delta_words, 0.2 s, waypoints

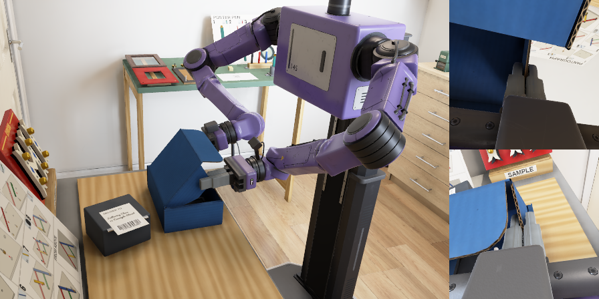R -90 544 1119, -92 26 -29, -29 5 96, 6. L -22 538 925, -92 9 -39, 39 4 -92, 6. Camera 677, 2 44 90, 100 -5 0

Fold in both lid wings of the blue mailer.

R down 2 tipaway 1 tipright 1 close 6 L left 1 down 1 away 2 tipaway 0 close 6
